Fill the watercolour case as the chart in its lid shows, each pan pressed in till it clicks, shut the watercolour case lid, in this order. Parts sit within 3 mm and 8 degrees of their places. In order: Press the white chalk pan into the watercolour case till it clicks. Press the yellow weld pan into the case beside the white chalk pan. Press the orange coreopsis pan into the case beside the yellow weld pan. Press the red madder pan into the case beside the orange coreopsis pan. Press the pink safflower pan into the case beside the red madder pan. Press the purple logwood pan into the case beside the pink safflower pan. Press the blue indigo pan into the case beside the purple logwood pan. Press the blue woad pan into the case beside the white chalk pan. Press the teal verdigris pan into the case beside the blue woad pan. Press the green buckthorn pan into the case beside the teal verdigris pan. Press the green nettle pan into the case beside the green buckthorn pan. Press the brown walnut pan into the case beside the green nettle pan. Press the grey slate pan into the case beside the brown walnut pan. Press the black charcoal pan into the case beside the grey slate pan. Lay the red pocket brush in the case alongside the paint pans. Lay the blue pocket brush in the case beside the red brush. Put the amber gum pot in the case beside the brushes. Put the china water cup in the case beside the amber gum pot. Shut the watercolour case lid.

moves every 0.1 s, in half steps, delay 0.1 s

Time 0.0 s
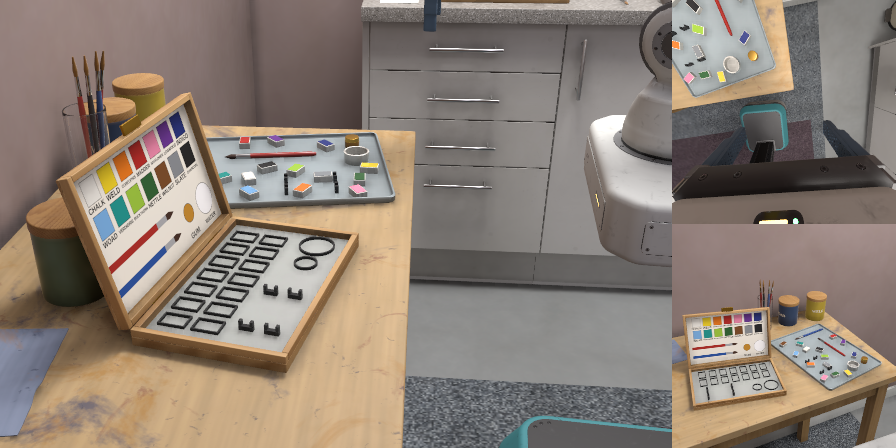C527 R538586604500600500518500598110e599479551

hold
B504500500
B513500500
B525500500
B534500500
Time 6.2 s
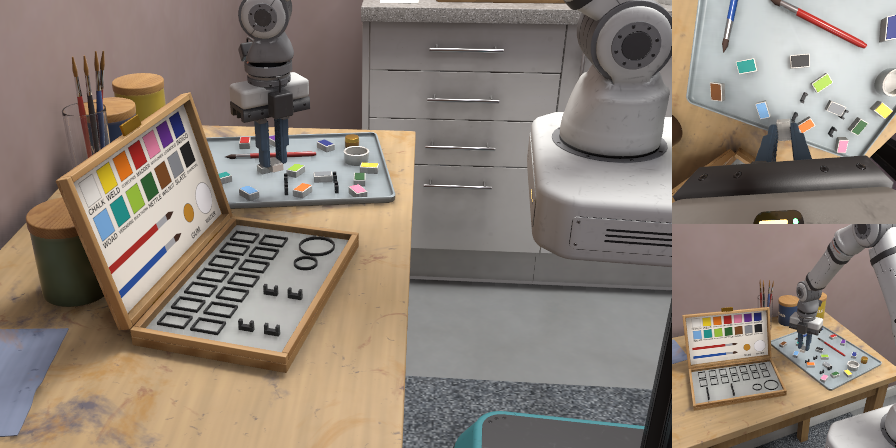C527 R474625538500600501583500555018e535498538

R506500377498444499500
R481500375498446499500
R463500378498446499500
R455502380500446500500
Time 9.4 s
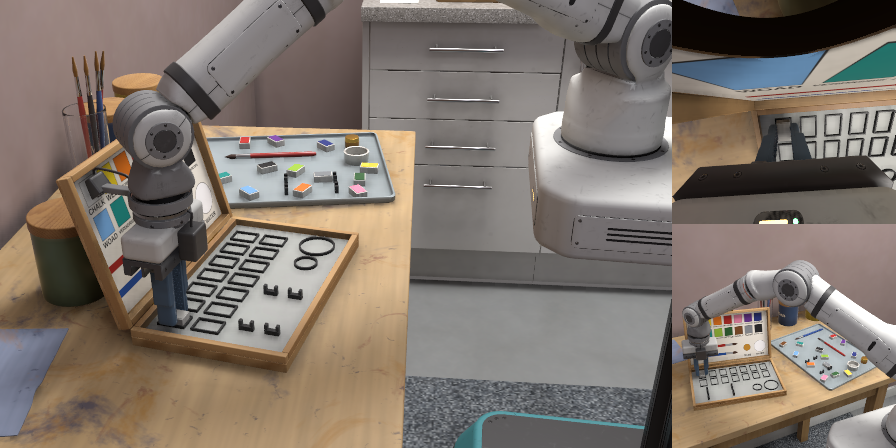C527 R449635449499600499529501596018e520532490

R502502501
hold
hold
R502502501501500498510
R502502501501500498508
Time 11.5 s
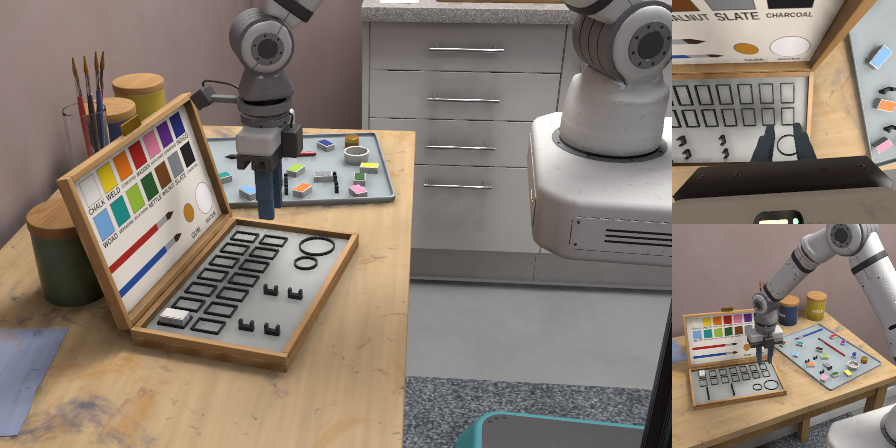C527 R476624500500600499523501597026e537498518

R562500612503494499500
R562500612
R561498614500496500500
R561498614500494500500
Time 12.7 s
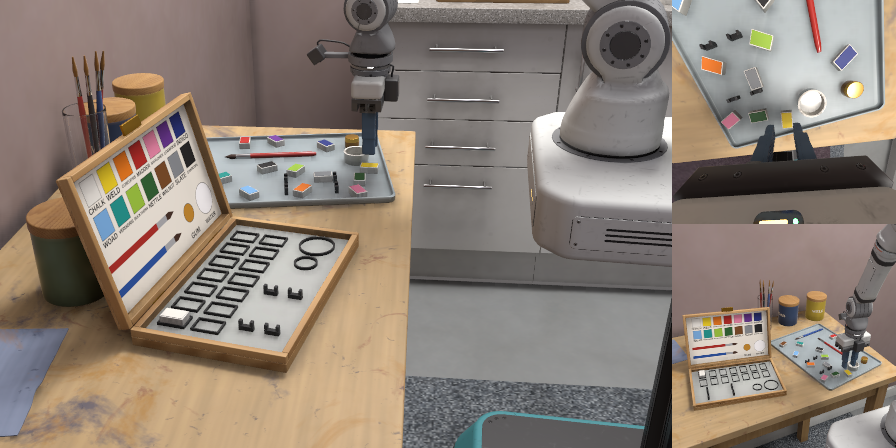C527 R510629563500600500515500599026e551488550

hold
R500500500
hold
R499502502
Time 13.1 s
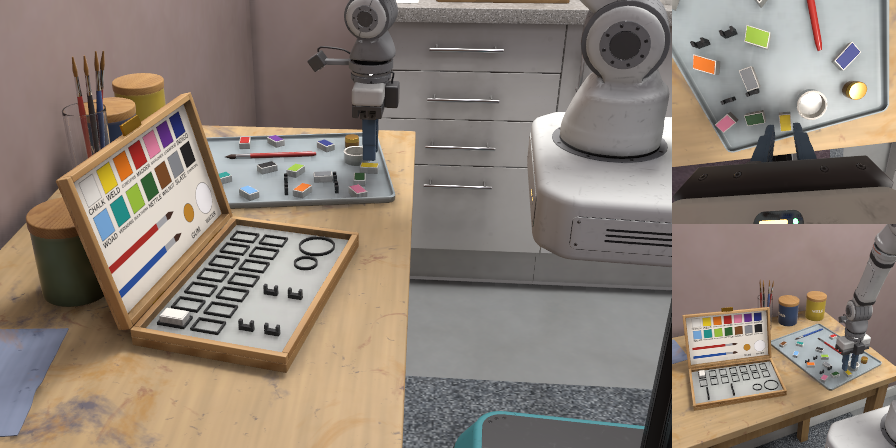C527 R510631563500600500515500599026e549489551

R498504503
R498510503
R499516502
R499520502
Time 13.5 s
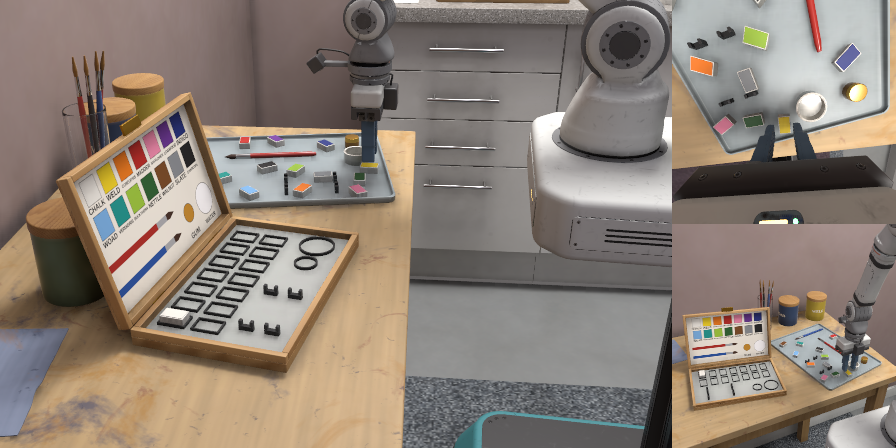C527 R510632564500600500515500599026e548490552

R500522500
R500518500
hold
R500502500
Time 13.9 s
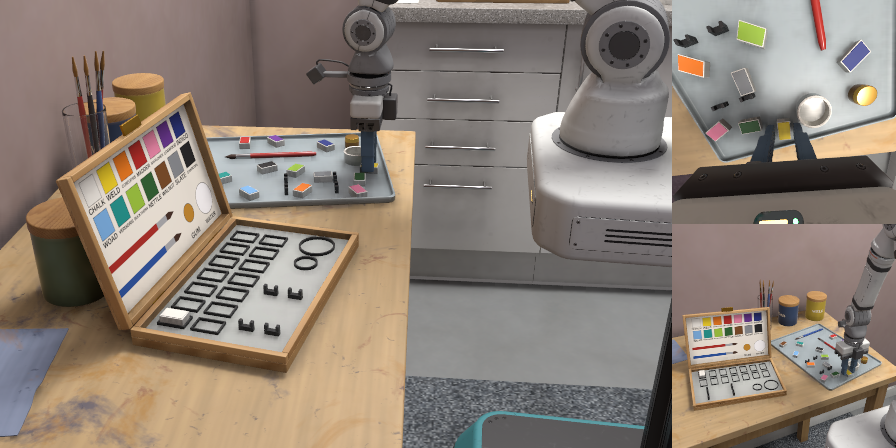C527 R510637564500600500515500599026e544492553

hold
hold
R500500500500500500474
hold
hold
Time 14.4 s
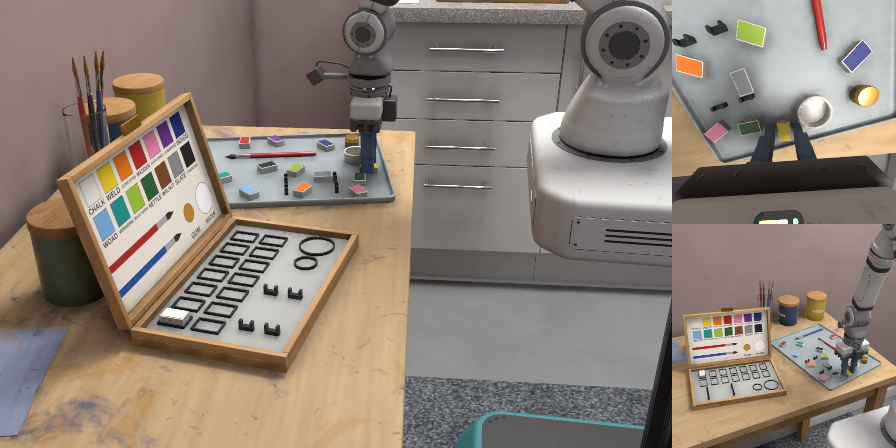C527 R510637564500600500515500599026e544493553

hold
hold
hold
R502490501
R500472500
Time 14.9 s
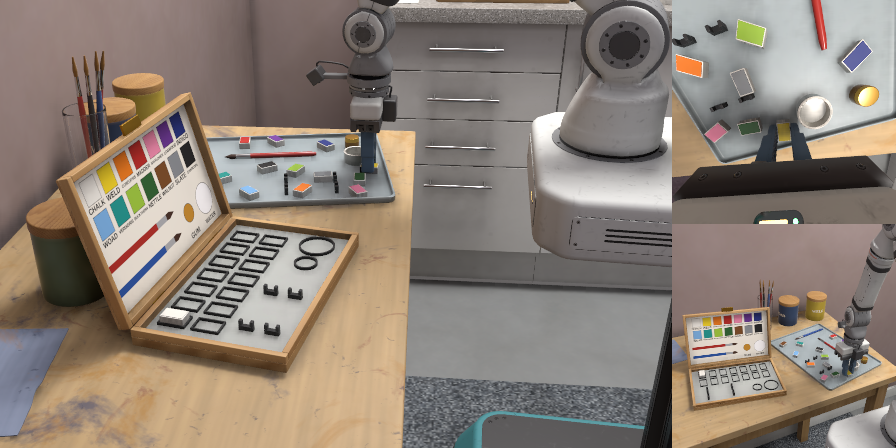C527 R510637564500600500515500599018e544493553

R492454486
R479440461
R462448432500502500500
R448468406500504500500
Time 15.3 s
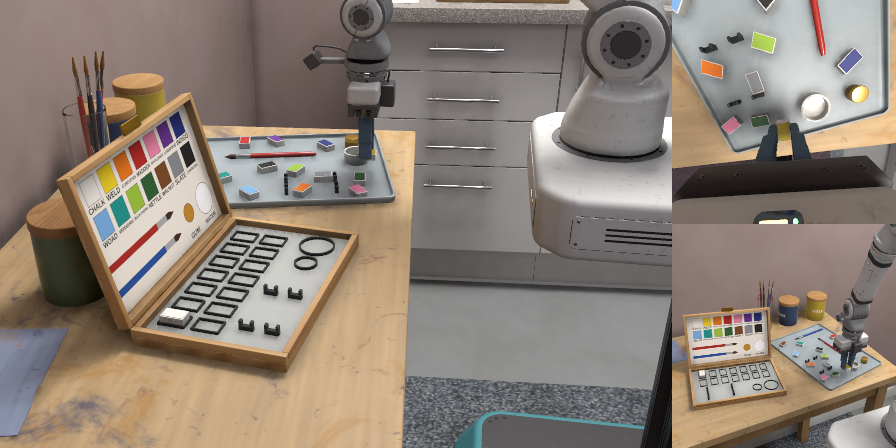C527 R508628560500600501515499599018e551488548

R437488390498504499500
R434498383498504499500
R435500382497506501500
R435500382499506502500
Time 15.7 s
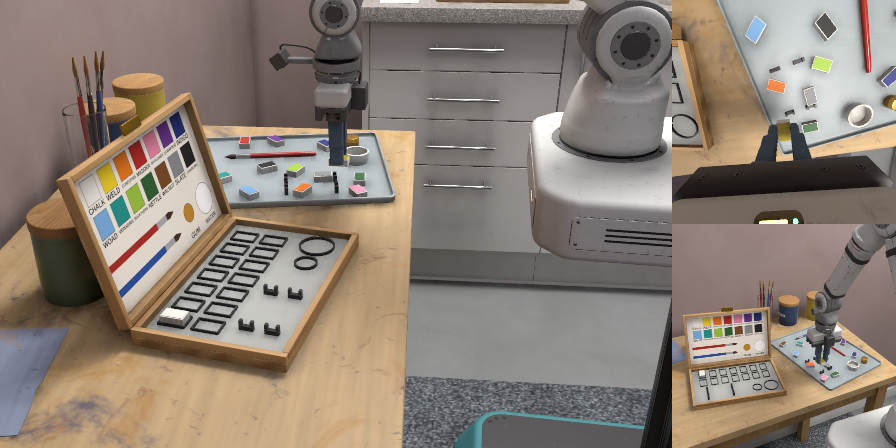C527 R496624538501600501518499598018e548489537

R435502382499506502500
R435502382499506502500
R434502383497506501500
R434500383497504501500
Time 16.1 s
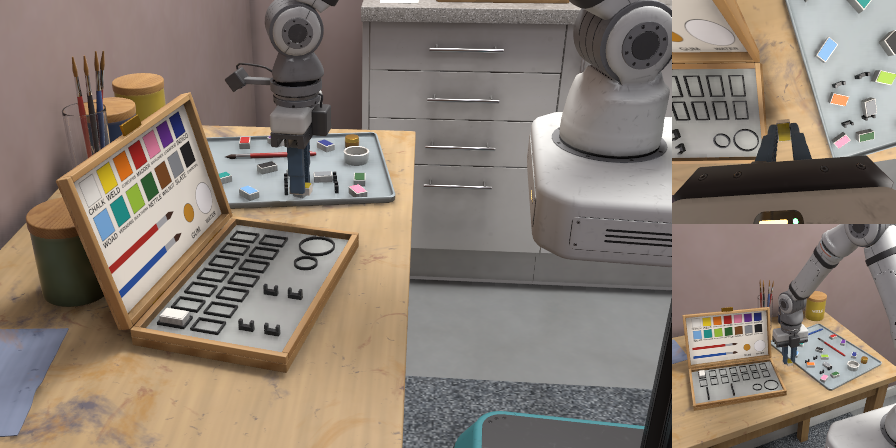C527 R484624516500600501522499598018e541494524

R432502382500504500500
R433502381500506500500
R435502382499506502500
R434502383499506502500
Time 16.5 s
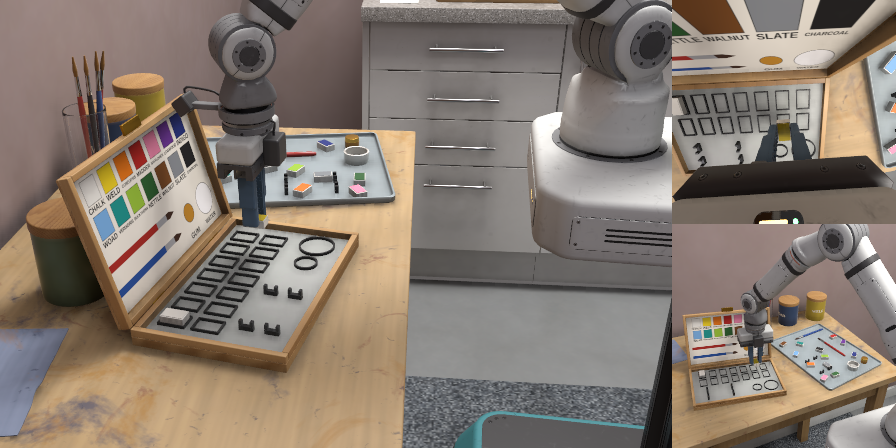C527 R468624487501600501526499597018e533503511

R438506391
R444514401
R458522427497502501500
R476530459
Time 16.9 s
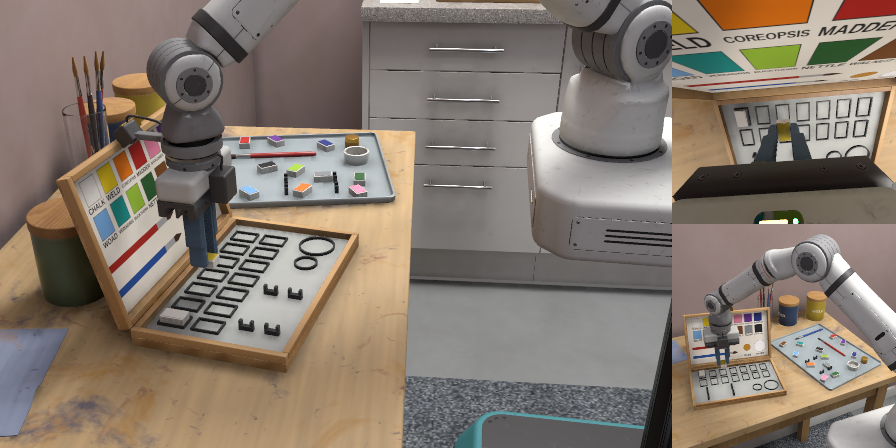C527 R455625464501600501528499596018e525517499

R491528485499500502500
R498514496
hold
hold
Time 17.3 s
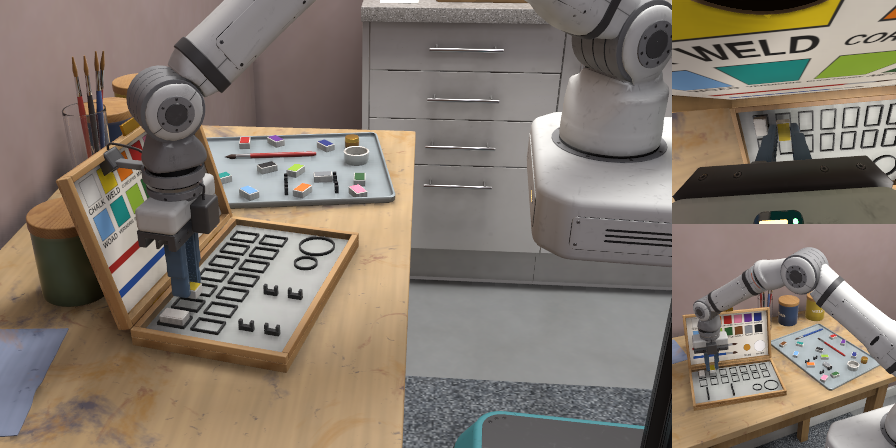C527 R452630458500600500529500596018e523524495

hold
hold
R500510500
R499522502
R497522501
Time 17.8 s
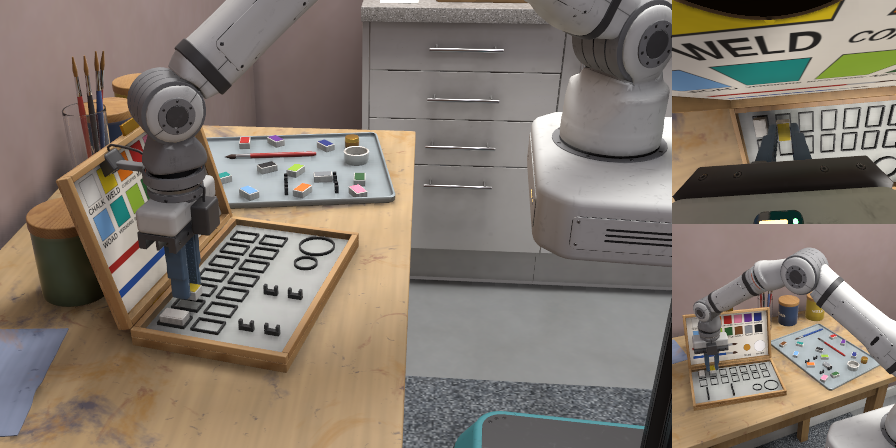C527 R452632458500600500529500596018e522524495

R499516502
R502518501
R500524500
R500532500
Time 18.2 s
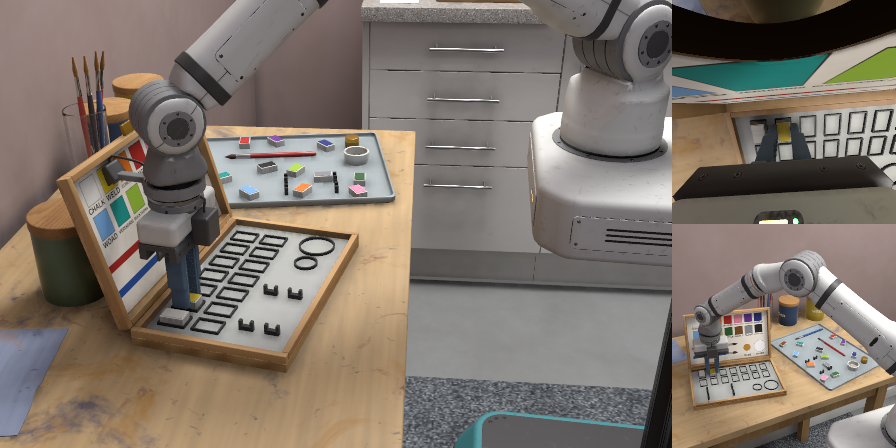C527 R452634458499600500529500596018e521526495

R500540500
R500542500
R500538500
R500522500
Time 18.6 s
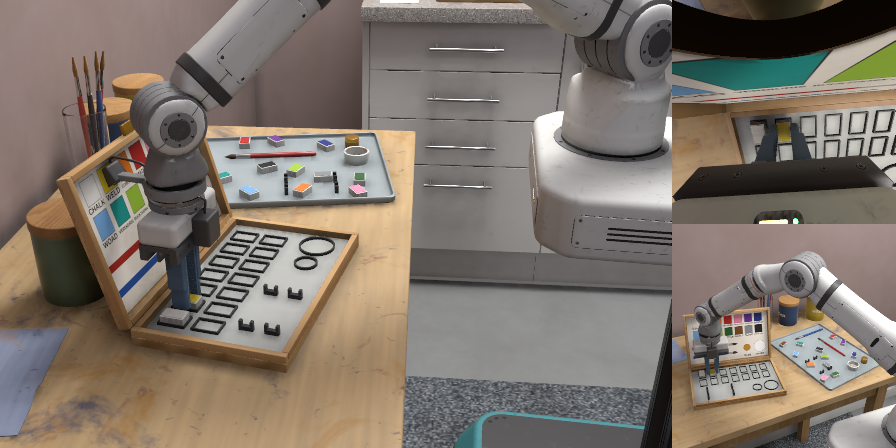C527 R452635458499600500529501596018e521527495

R500506500
R500504500
hold
hold
R500502500501500498510
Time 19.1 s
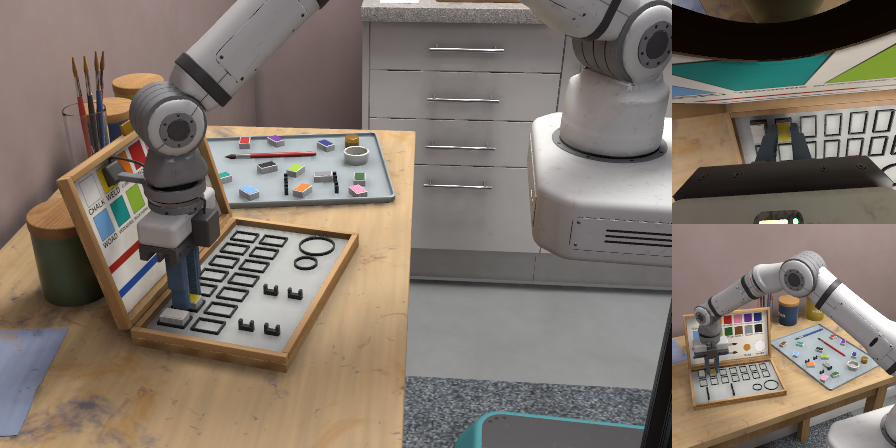C527 R452635458500600500529500596018e521526495

R500502500501500498508
hold
hold
hold
R500502500
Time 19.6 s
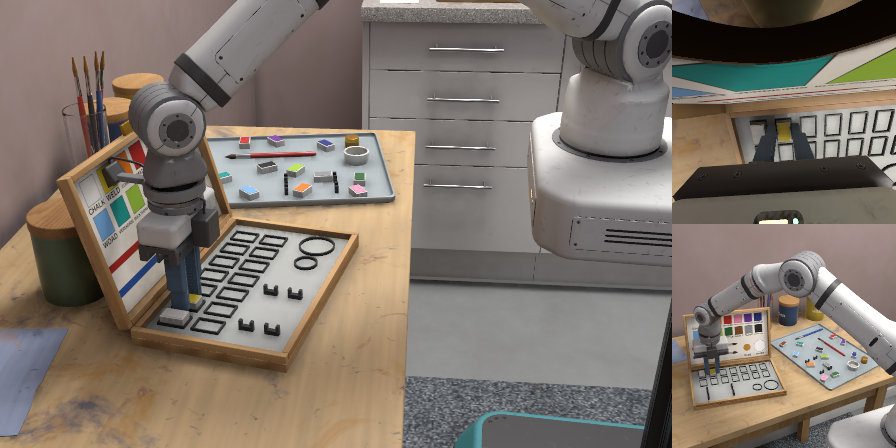C527 R452635458500600500529500596025e521526495

R502490501
R502472501
R507456519
R519450549
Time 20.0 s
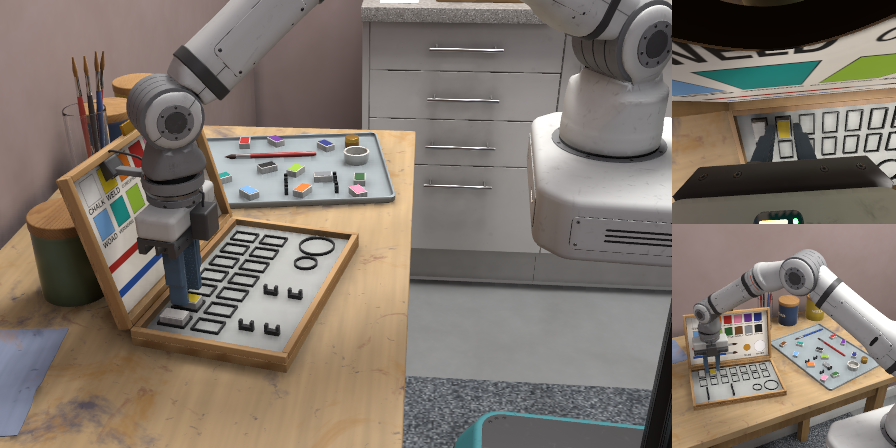C527 R452631458500600500529500596026e522525495

R531458583
R543476609
R547492621500496500500
R548496624500486500500
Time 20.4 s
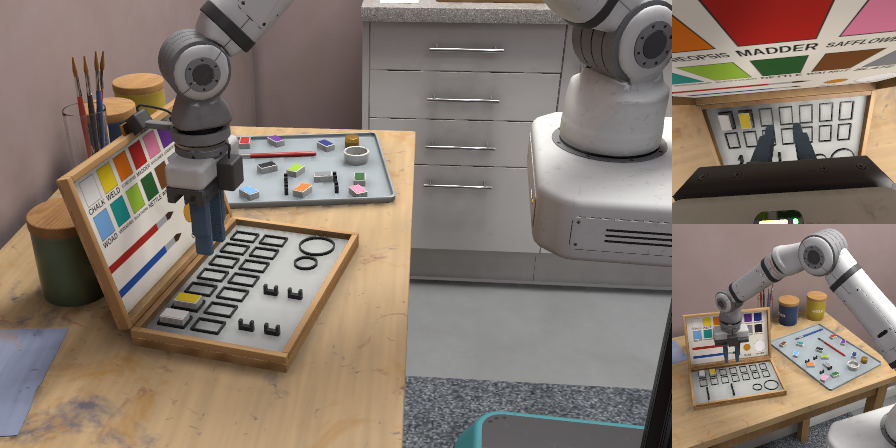C527 R459624477500600500529500596026e527512504

R545498617500466500500
R540500605501444498500
R536500593501432498500
R534500589501426498500
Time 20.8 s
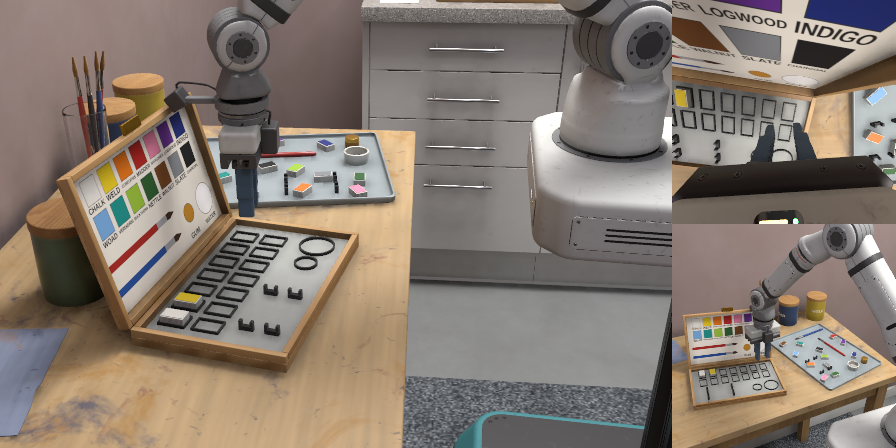C527 R468624501500600500499500600026e532502517

R534500589500426500500
R534500589500426500500
R535500588501426498500
R535500588503426499500
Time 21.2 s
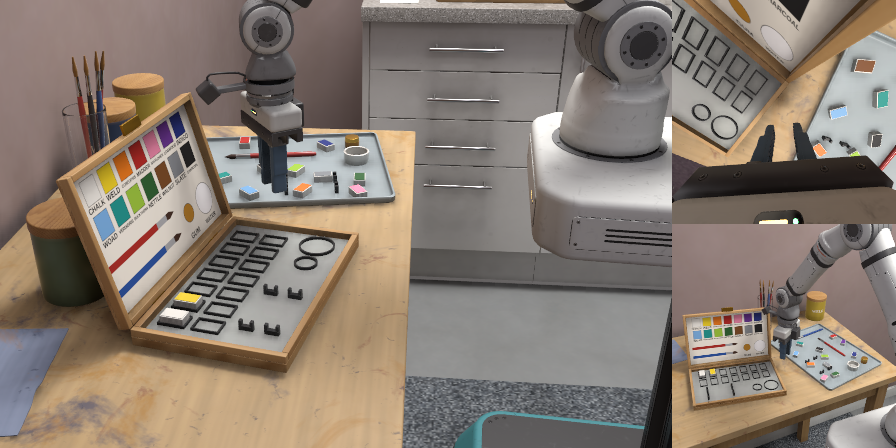C527 R475624521500600499447501585026e536497527

R533506587502432501500
R533514584500442500500
R525526565501460498500
R514536537501482498500
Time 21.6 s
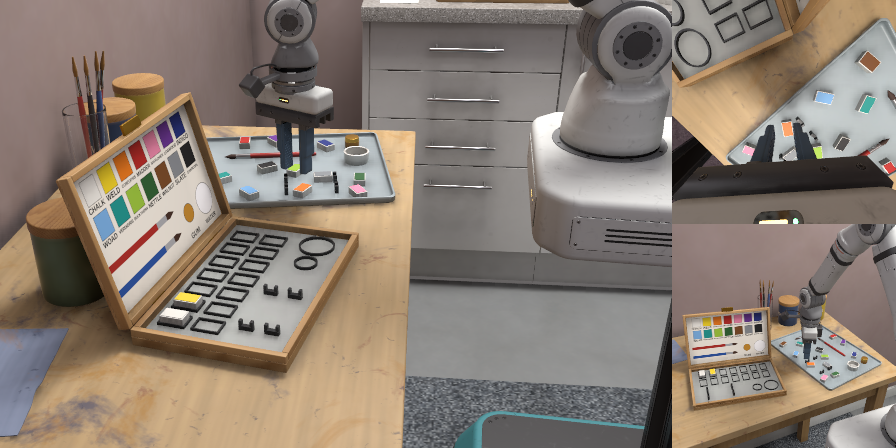C527 R482626539500600500415500553026e539494536

R505530515
R502514504
hold
hold
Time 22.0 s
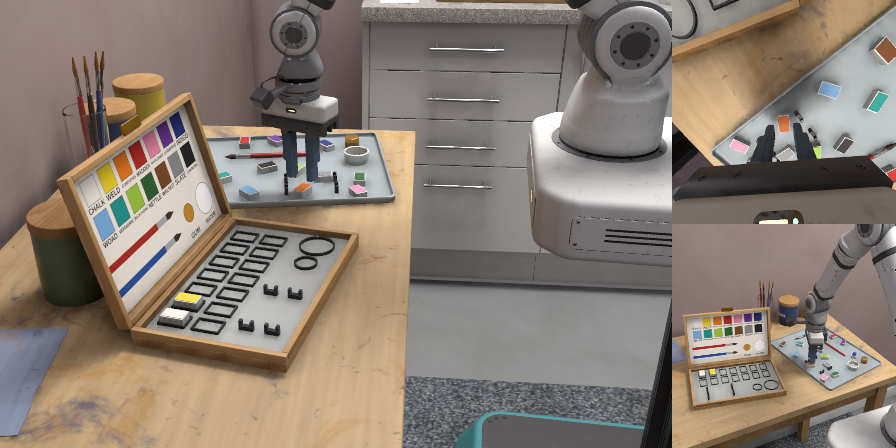C527 R483631542500600500413500549026e536497539

hold
R501502498
R502506497
R502514497
R502518497
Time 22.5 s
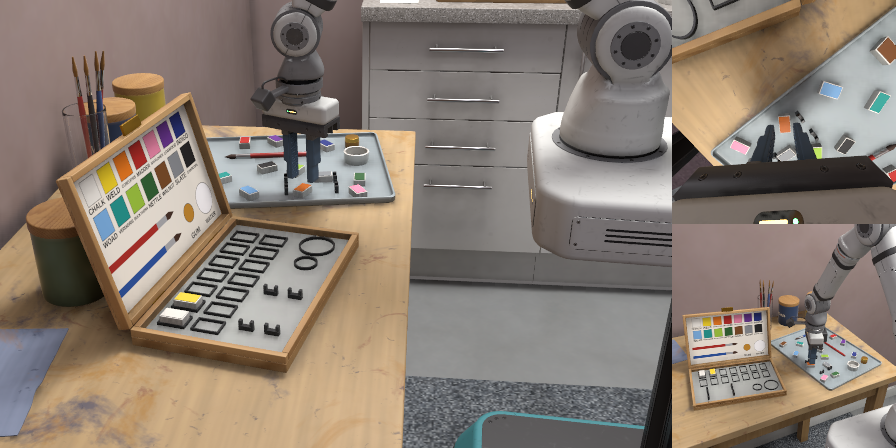C527 R483632542500600500413500549026e536497539

R501522498
R500520500
R500514500
R500504500
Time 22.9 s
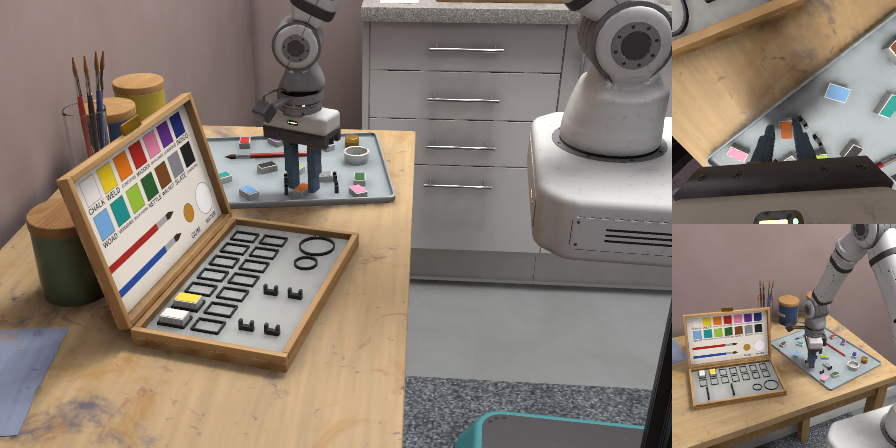C527 R484636541500600500413500549026e533499539

hold
hold
R500500500499500502474
hold
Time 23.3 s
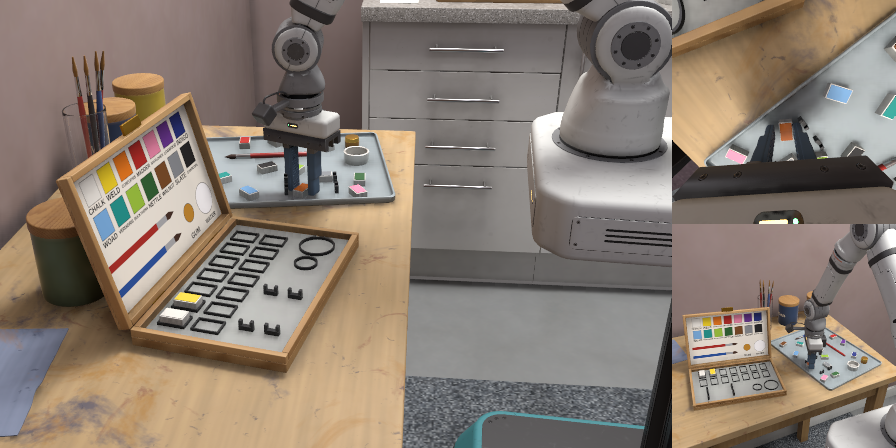C527 R484637541500600500413500549026e533500539

R500498500500500500500
hold
hold
hold
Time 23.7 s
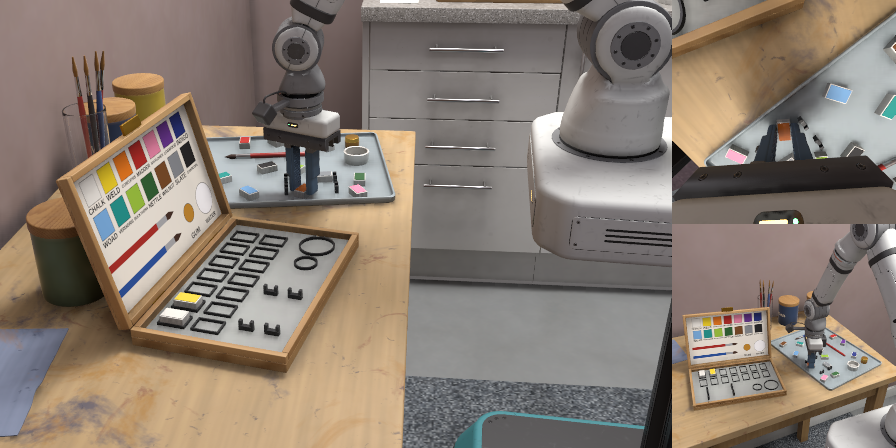C527 R484637541500600500413500549018e533499539

hold
hold
R500490500
R500474500
R496458488500508500500
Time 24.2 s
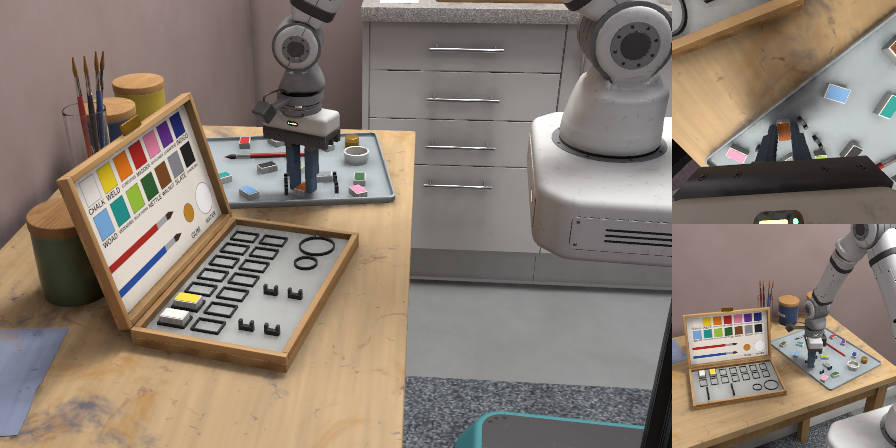C527 R483636541500600500413500549018e533499539

R489446469500524500500
R480450450500544500500
R475468435500560500500
R471484425500568500500
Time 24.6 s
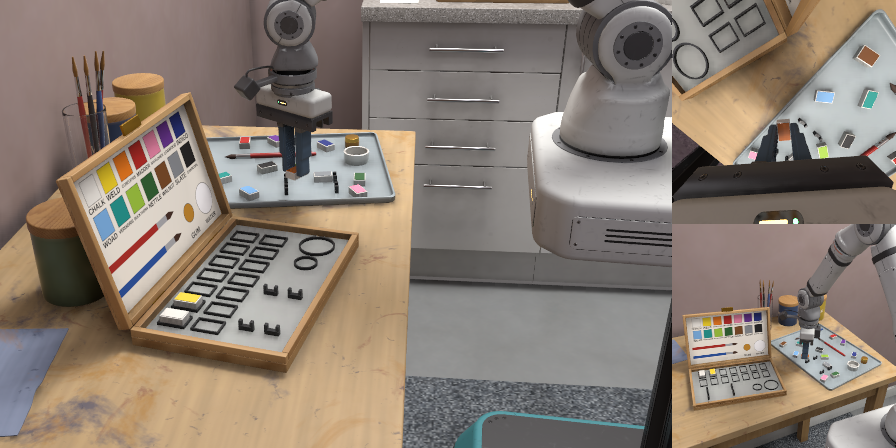C527 R481625534500600500427500568018e539495535

R469494422500570500500
R469498422500572500500
R470500423500572500500
R470502423499572502500
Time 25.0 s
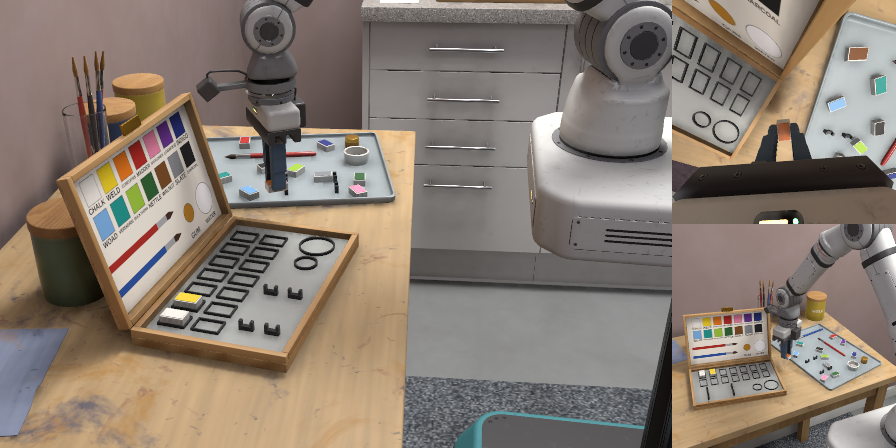C527 R474624517500600501470499595018e537497527

R468500423499572502500
R466500415500566500500
R461500403500552500500
R457502391499534502500
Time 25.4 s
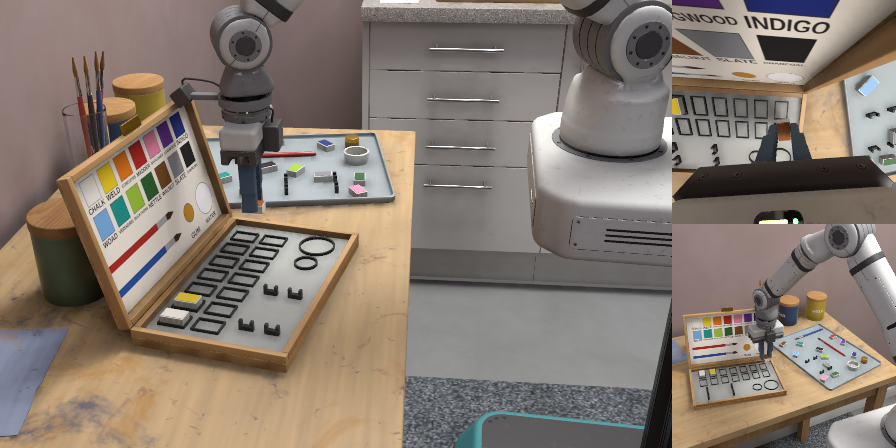C527 R467624499501600501519499598018e533501518

R453500383
R455504387
R460514397
R471524425
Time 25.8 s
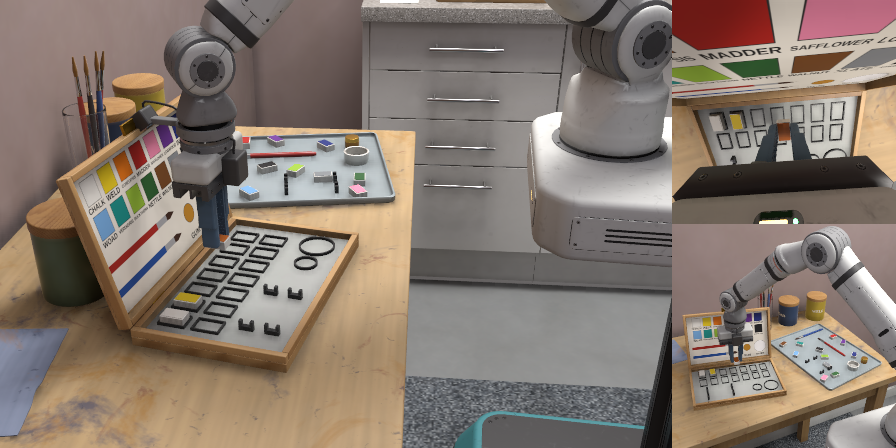C527 R458625475500600501529499596018e528511506

R483530459
R493526484
hold
hold
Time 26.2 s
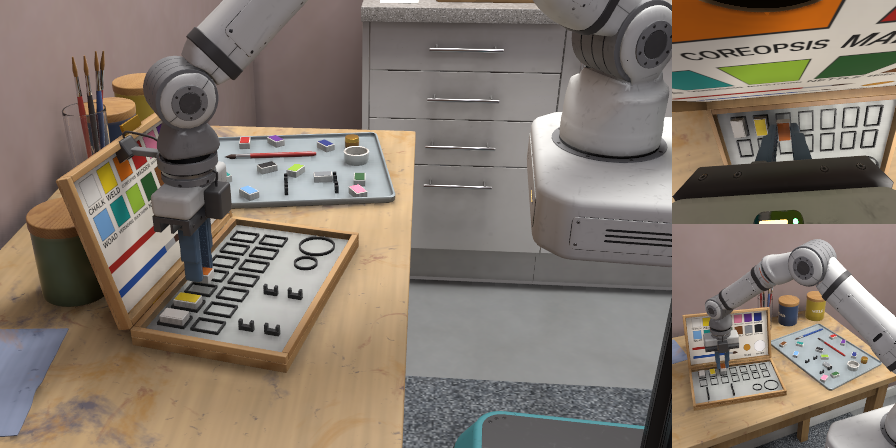C527 R455630467500600500529500596018e524519500

hold
hold
R499512502500502500500
R499520502
R499520502
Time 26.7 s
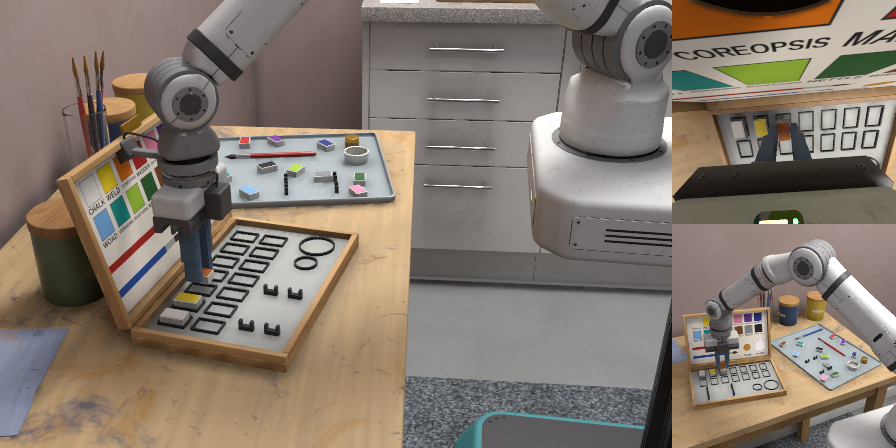C527 R455631467500600500529500596018e523519500

R500516500
R502518501
R502522501
R502534501
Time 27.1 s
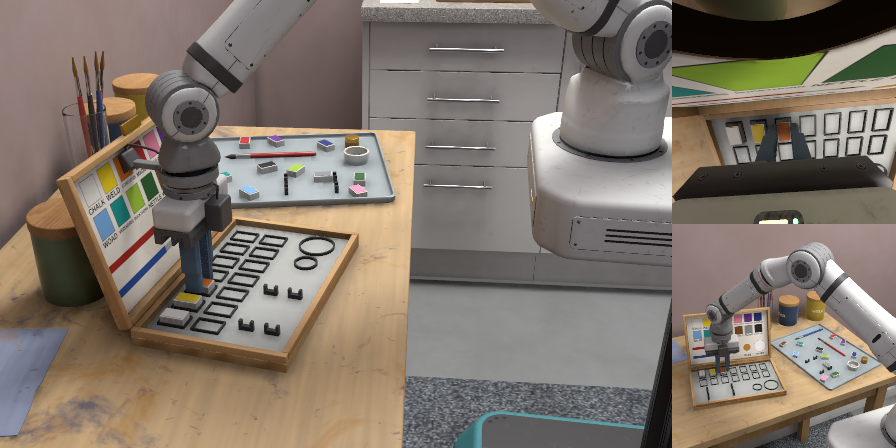C527 R454634467500600500530500595018e522521499

R502542501
R501542503
R502538501
R502522501
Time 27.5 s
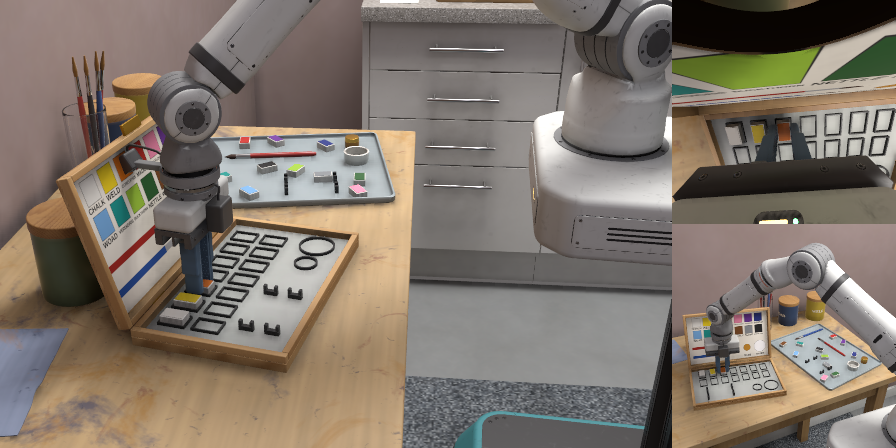C527 R454635467499600499530501595018e522522499

R502508501
R502504501
hold
hold
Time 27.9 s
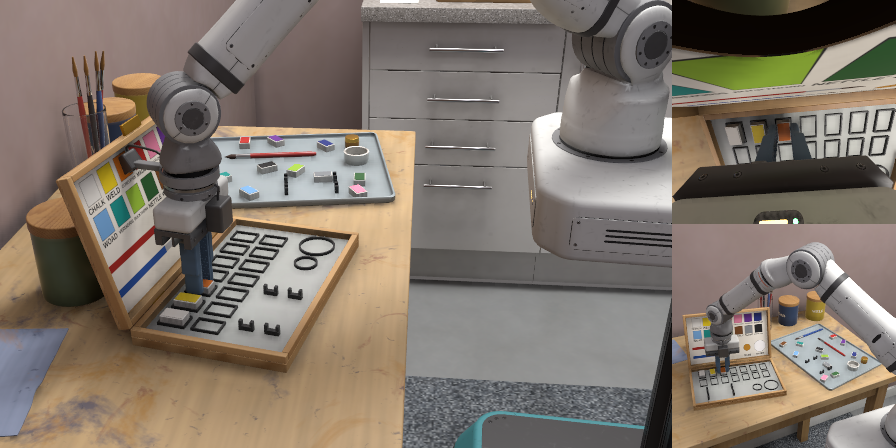C527 R454635467499600500530501595018e522521499

R502504501501500498510
R502504501501500498508
hold
hold
R500490500
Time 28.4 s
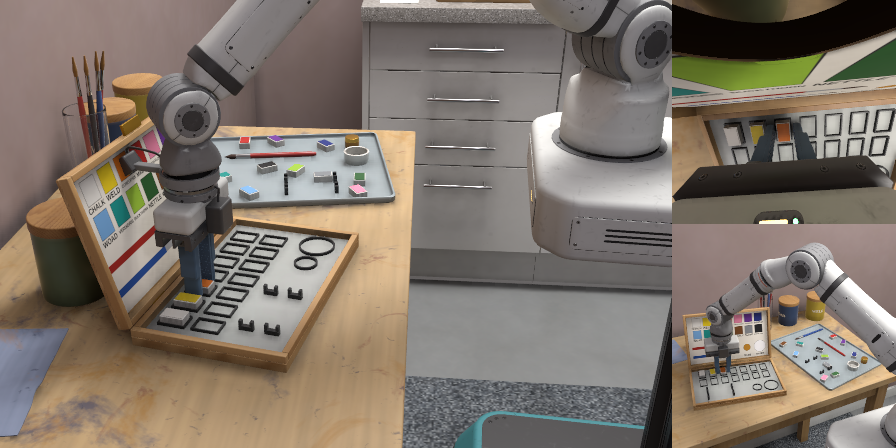C527 R455635467500600500530500595026e522521499

R499474502
R506456518
R517448544
R530456577
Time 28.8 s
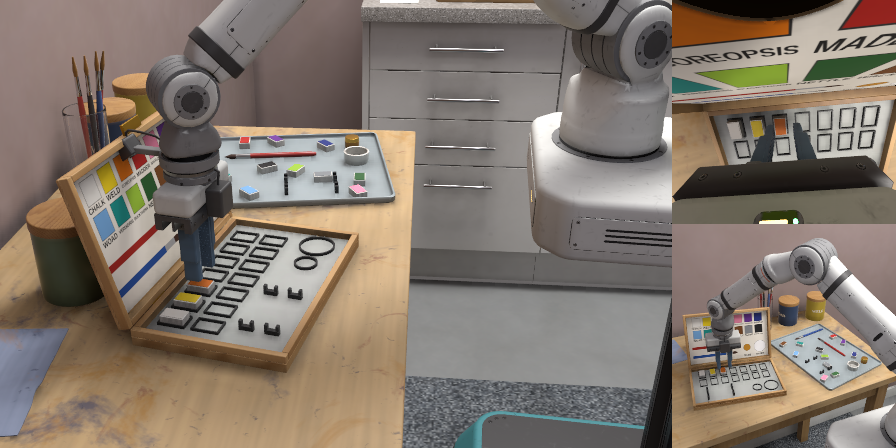C527 R455629469500600500530500595026e524518501

R540474603
R545490617
R546498623
R545500625501502498500
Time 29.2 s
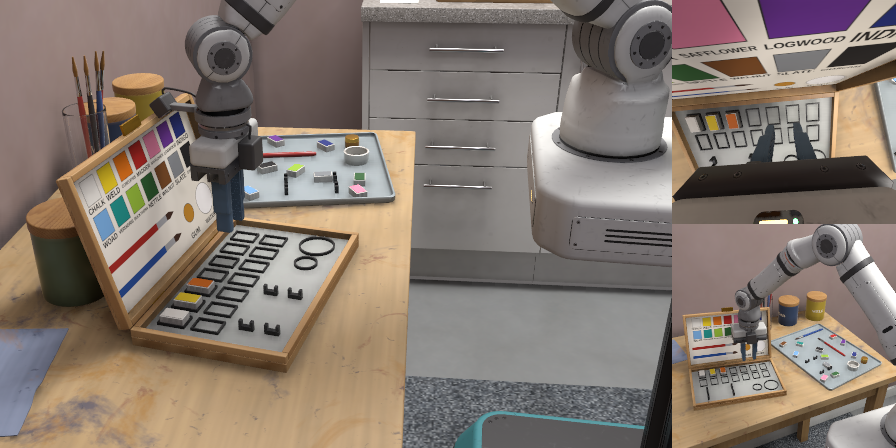C527 R463624492499600500530500595026e530506512

R543500624501504498500
R536500624501516498500
R527498627500534500500
R513498631500550500500
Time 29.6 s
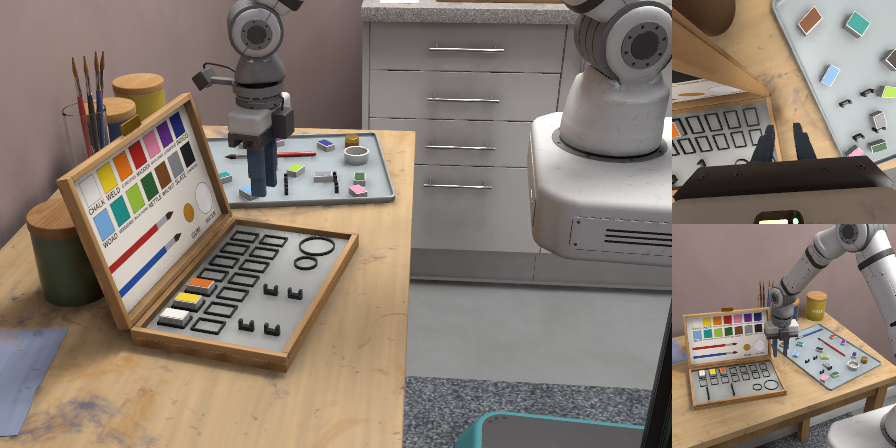C527 R472624518500600500538500593026e534499525

R501500630501558498500
R488500629503562499500
R477500627503564499500
R468500626502564501500
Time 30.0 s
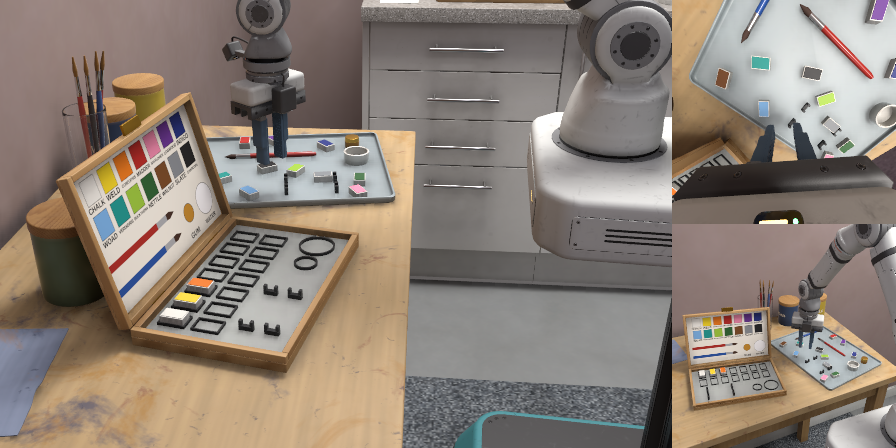C527 R471624546500600500573500568026e535498539

R459502626500562500500
R456502623500562500500
R456502623503562499500
R460506617503552499500
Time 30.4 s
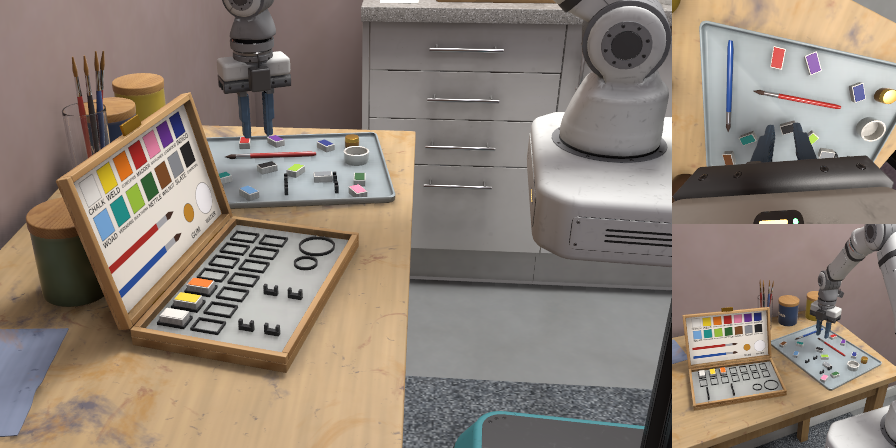C527 R463624573500600499596500528026e531504553

R465516601502536501500
R475528574502520501500
R487534539502508501500
R494528513
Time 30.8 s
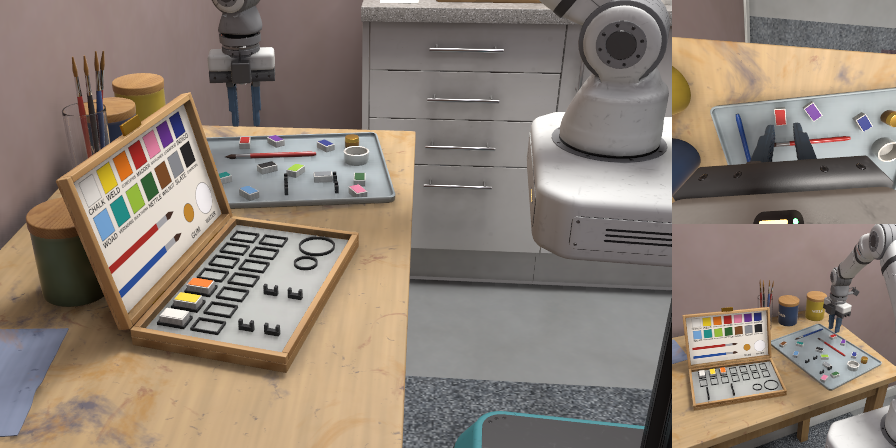C527 R456627591500600500600500505026e526513564

R499514502
hold
R501498498500500500500
hold
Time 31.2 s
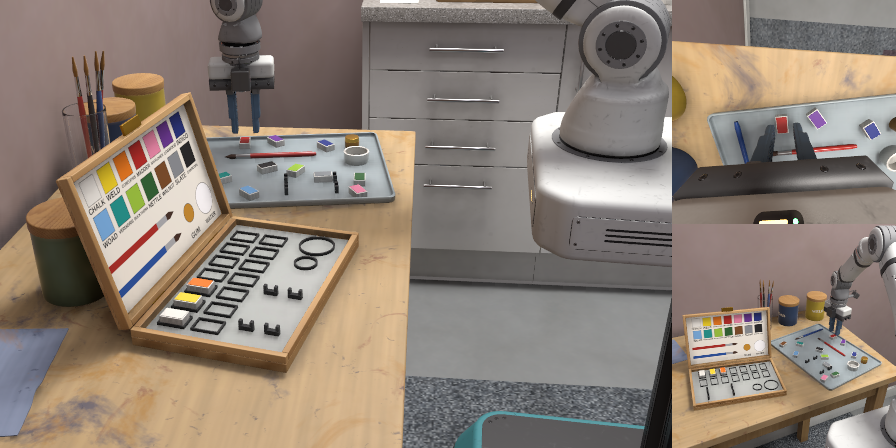C527 R456631593500600500600500504026e524516566

hold
R497504501
R496508500
R496514500
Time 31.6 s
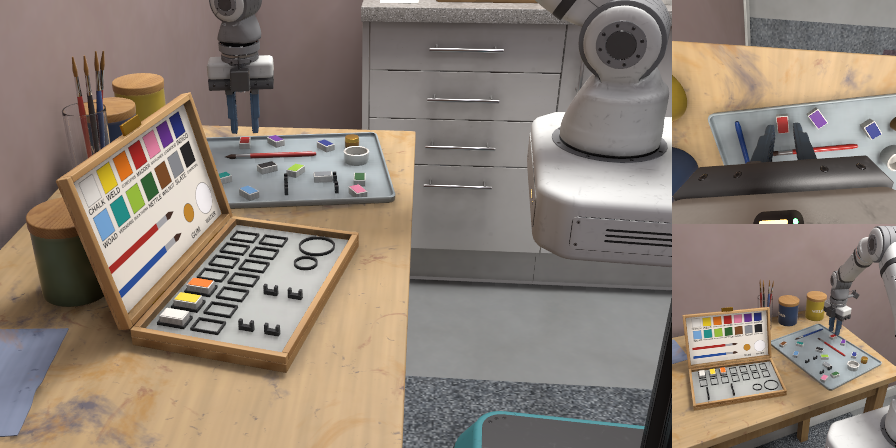C527 R455631593500600500600500504026e524516566

R498518499
R500520500
R500520500
R500512500
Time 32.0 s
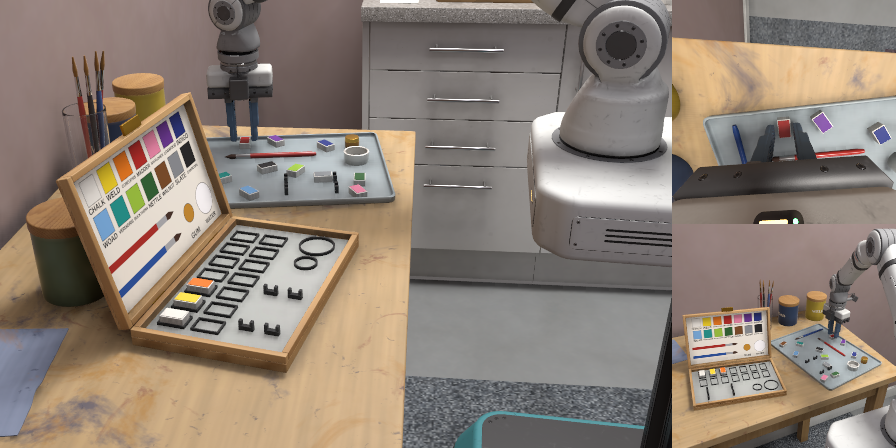C527 R455636593500600500600500504026e522518566

hold
R502500501
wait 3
R500498500500500500474
hold
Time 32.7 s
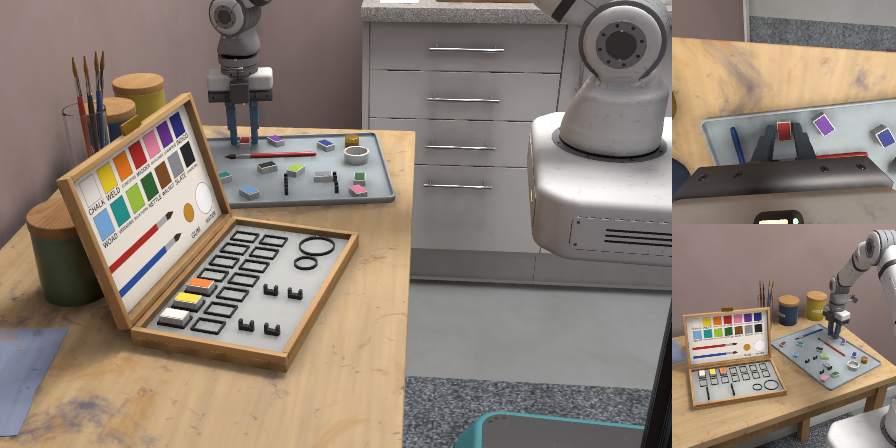C527 R455637593500600500600500504026e522519567

R500500500
hold
hold
hold
R501490498
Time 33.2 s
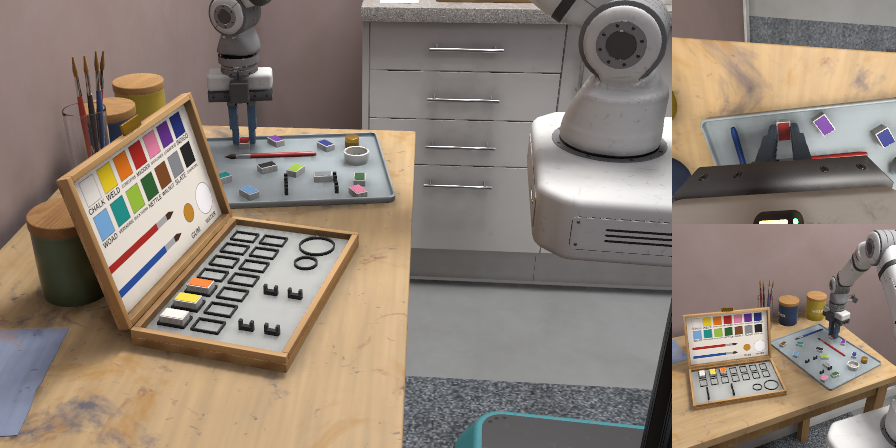C527 R455637593500600500600500504018e522519567

R501472498
R506452483500494500500
R516440456500484500500
R527448418500466500500
